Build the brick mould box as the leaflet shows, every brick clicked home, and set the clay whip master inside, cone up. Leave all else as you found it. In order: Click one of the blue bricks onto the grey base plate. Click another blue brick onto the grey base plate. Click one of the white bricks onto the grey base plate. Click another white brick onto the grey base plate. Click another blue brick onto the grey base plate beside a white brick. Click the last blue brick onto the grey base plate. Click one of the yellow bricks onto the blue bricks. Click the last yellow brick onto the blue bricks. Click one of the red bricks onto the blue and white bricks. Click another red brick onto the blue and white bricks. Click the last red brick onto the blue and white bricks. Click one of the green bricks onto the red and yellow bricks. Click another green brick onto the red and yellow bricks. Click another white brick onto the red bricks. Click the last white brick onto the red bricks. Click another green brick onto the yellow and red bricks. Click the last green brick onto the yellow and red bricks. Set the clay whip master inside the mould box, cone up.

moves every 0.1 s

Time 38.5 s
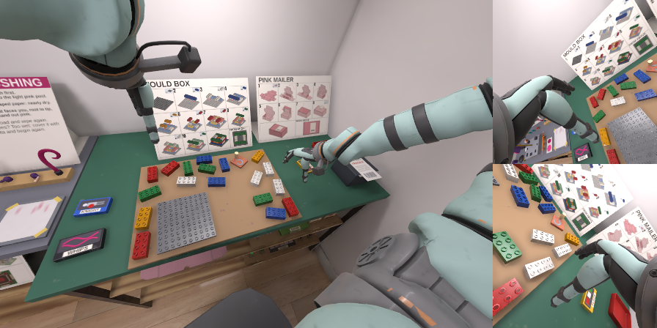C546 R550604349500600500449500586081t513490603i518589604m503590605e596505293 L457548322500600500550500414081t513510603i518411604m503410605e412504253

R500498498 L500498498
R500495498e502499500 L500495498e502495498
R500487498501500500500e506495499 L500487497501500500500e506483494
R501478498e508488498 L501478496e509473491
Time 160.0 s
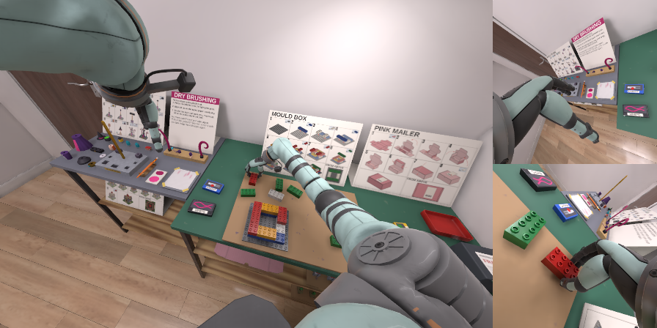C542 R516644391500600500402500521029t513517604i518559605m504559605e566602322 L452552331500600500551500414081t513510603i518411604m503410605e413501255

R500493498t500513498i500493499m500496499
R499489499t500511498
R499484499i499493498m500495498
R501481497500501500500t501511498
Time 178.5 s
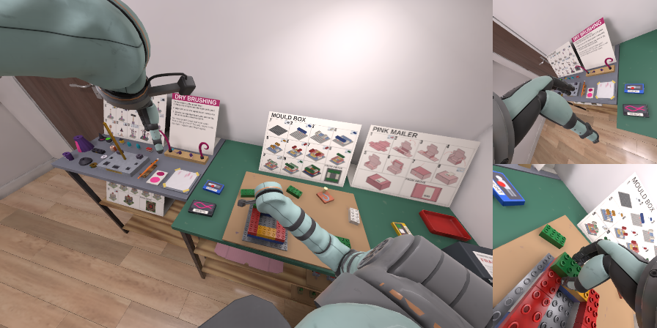C542 R521636347500600501521499598025t513520604i518557605m504558604e575623290 L452553332500600500551500414081t513510603i518411604m503410605e413502257

R500505499t502524492i499485495m500492498
R500502499t501509498i500495499m500497499
R500500499t500499500i500501500m500501500
R500498498t500499500
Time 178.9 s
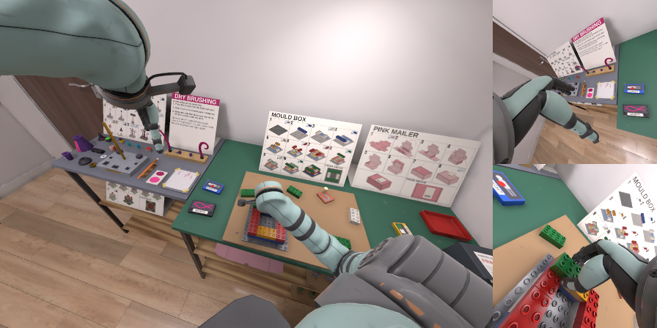C542 R521635346500600500521500598028t513518604i518558605m504558604e574623288 L452553331500600500551500414081t513510603i518411604m503410605e413502256

R500493498t500499500i500502500m500502500
R500487498t500498500i500502500m500502500
R499483498t500495500i500506500m500506500
R498483500t500493500i500507500m500508500e486503505
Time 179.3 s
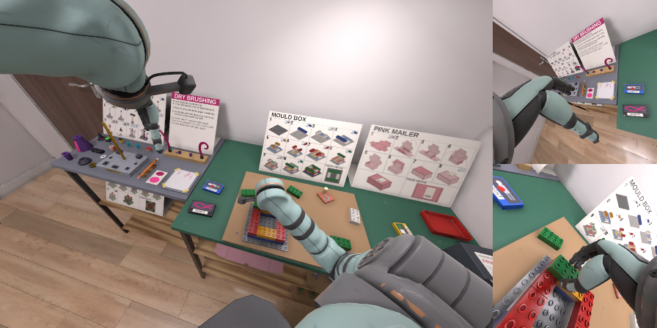C542 R521631345500600500521500598033t513515604i518561605m504561605e570625288 L452553331500600500551500414081t513510603i518411604m503410605e413502255

R494484508500497500500t500495500m499506500
R489486518500494500500t500498500
R484492527500491500500
R480497533500489500500
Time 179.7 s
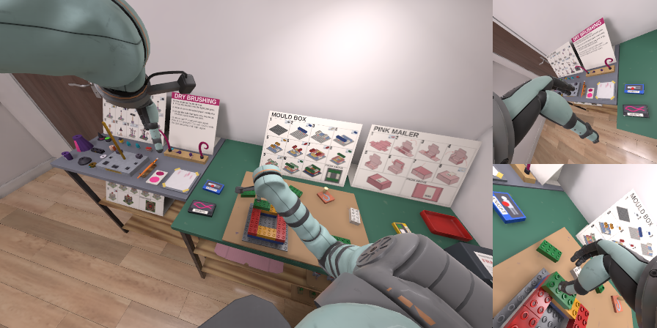C542 R516626353500600499513501599044t513511604i518567605m503567605e566622296 L452552331500600500551500414081t513510603i518411604m503410605e413502255

R481498533501489500500
R483501528501491500500i499500500
R487516520501493501500
R492529512501495501500e512492505
